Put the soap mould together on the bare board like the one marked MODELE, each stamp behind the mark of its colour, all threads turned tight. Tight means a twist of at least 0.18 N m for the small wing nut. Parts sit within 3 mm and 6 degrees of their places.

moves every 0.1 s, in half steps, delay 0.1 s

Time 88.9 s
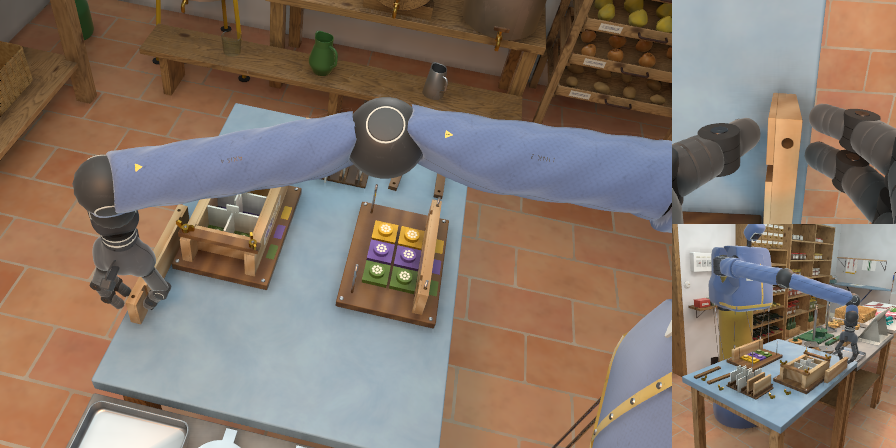C548 R426766428499600500402500520034t500471676i515527678m485527678e534655431

R507484497
R506470501e498488491
R510454512
R513444525
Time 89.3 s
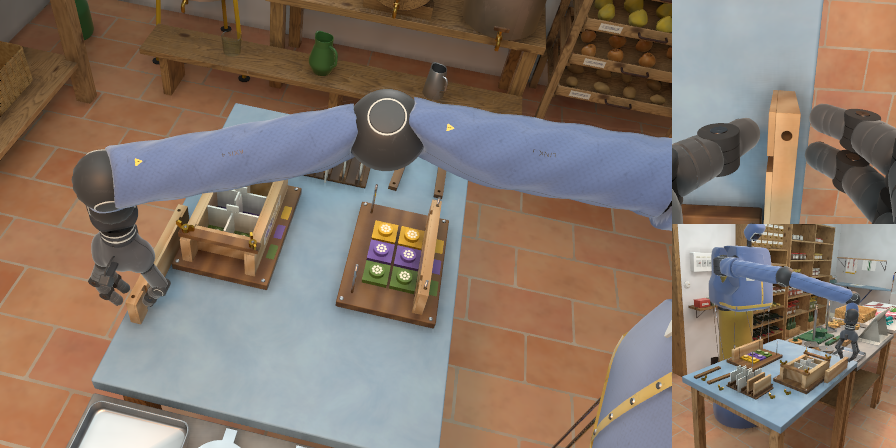C548 R426761429499600500402499520034t500471676i515527678m485527678e535650434

R517446546500502500500
R520458555
R517470550
R512482531
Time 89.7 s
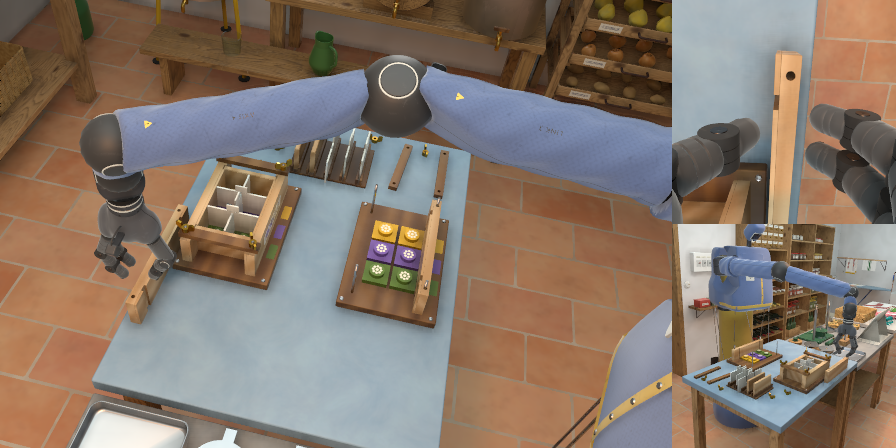C548 R428752440499600500402499521034t500471676i515527678m485527678e538643444

R508490512
hold
hold
hold
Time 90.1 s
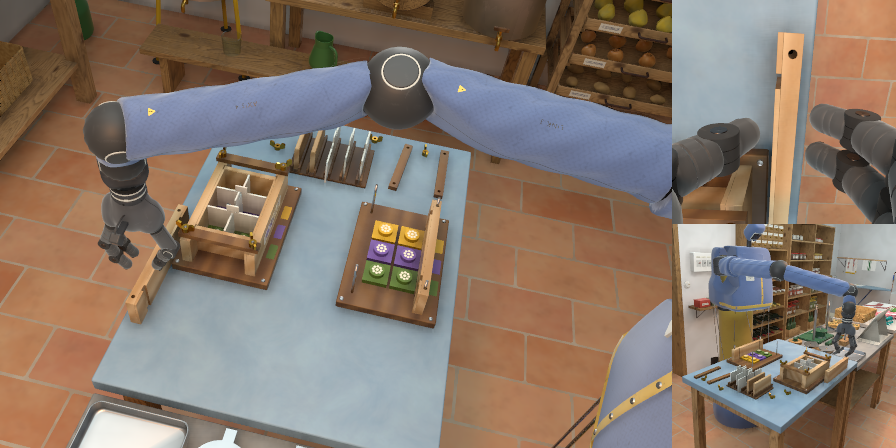C548 R429751441499600500402499521034t500471676i515527678m485527678e538643445

hold
hold
R503498496
R503500496
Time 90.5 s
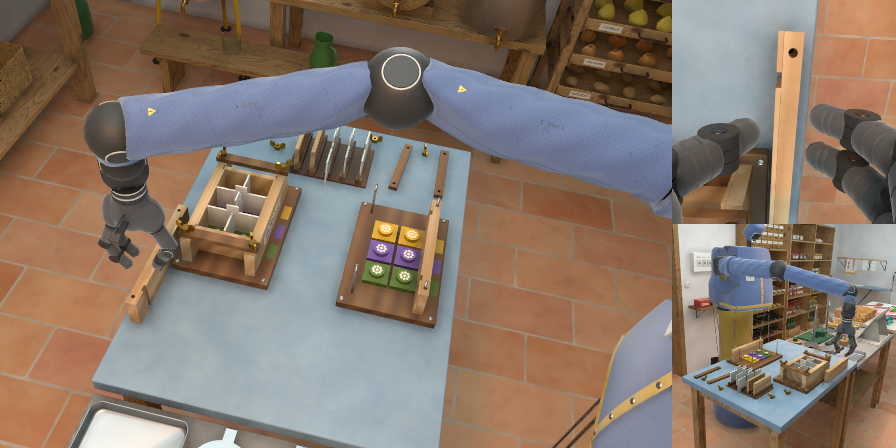C548 R429751442499600500402499521034t500471676i515527678m485527678e538643444

hold
hold
hold
R506502509
R509508524
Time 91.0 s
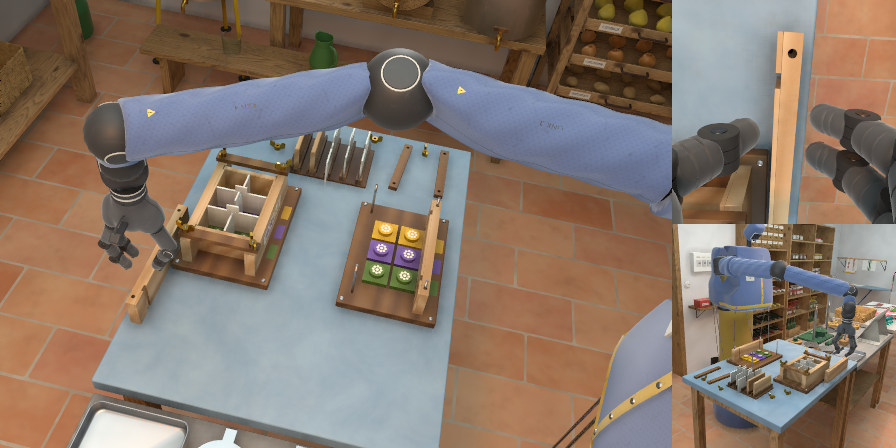C548 R429752442499600500402499521034t500471676i515527678m485527678e538643445

R513518545
R517528558
R517536556
R514540544502500500500e499536496
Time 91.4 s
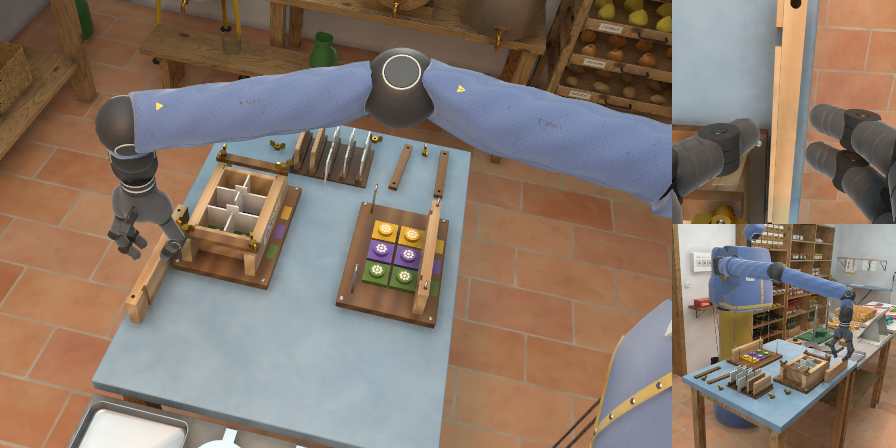C548 R431758453500600500402500521034t500471676i515527678m485527678e540647450

R508536524e495534483
R505530505e491536476
R507530497e491538476
R504520499e490530478
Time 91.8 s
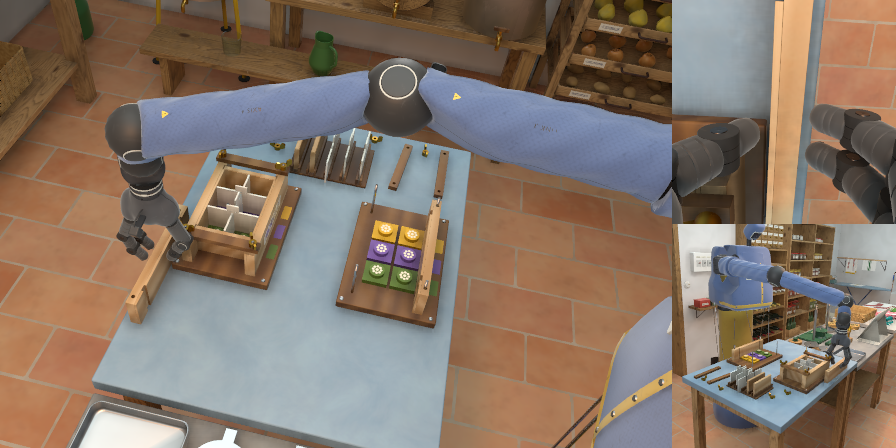C548 R432765457499600500402499521034t500471676i515527678m485527678e540652449

R504512499e492524478
R505502497e492518480
Re492514480
Re492514480
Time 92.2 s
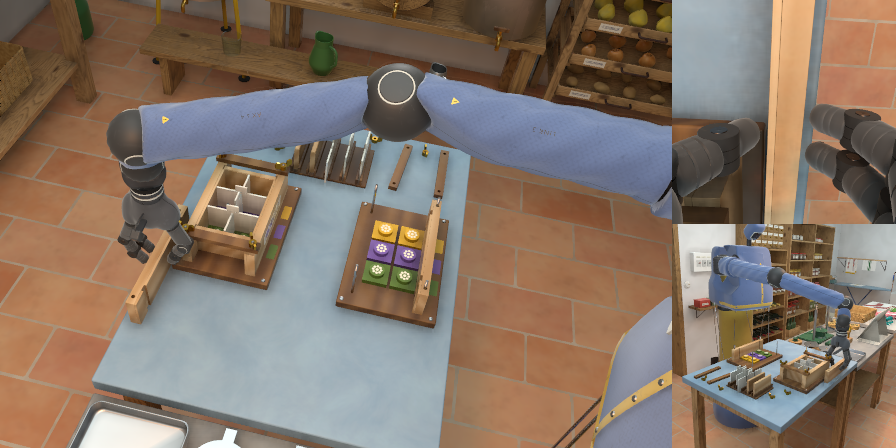C548 R432766457499600500402499521034t500471676i515527678m485527678e540653449

Re492516480
Re492514480
hold
hold
R505498497t500504500i500495500m500494500
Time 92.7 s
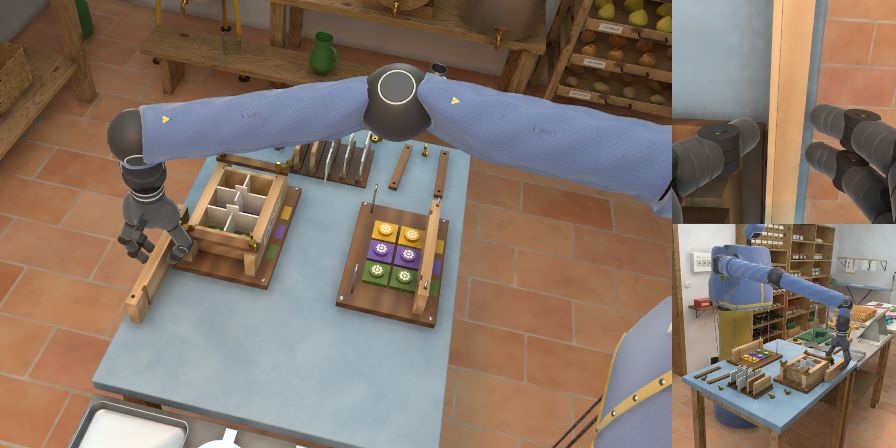C548 R432767457499600500402499521034t500471676i515527678m485527678e540653449

hold
Rt500504500
Rt500504500i500495500m500494499
Rt500504500i500495500m500494499
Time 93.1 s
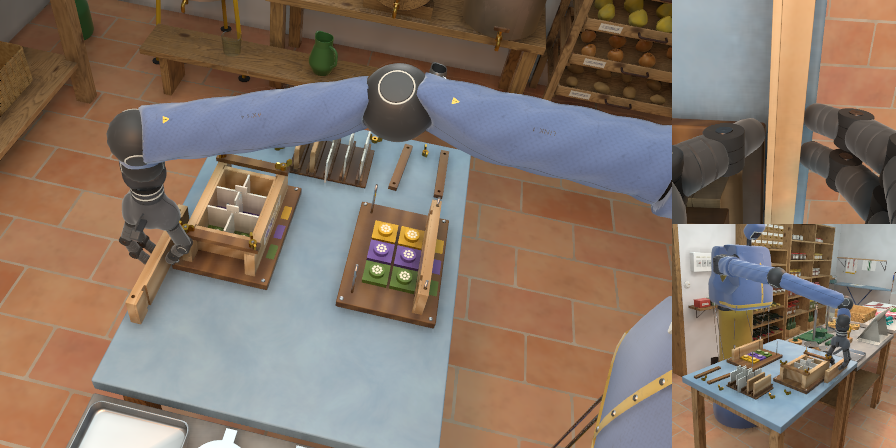C548 R432767457499600500402499521024t500475676i515522678m485521678e540653449

Rt500504500m500494500
Rt500504500i500495500m500501500
Rt500501500i500499500m500499500
Rt500506498i500495498m500495498
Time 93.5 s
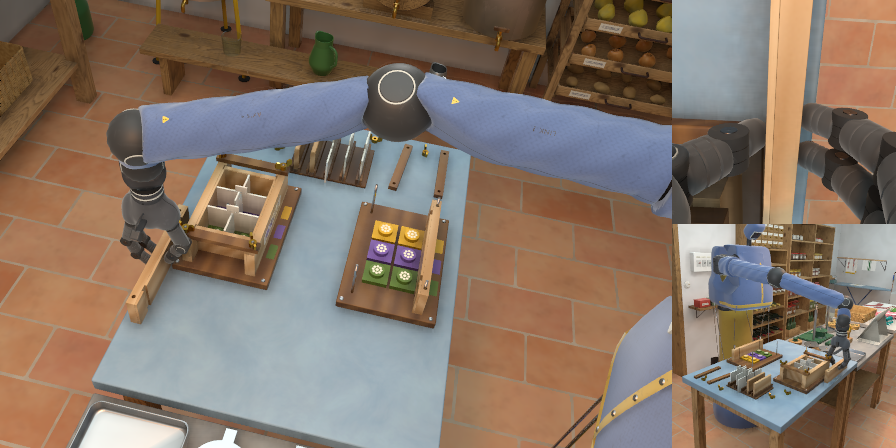C548 R432767457499600500402499521019t500478677i515520678m485520678e540653449

Rt500511495i500491496m500489496
Rt500515494i500488495m500486495
hold
R505486497i500488496
R505468497
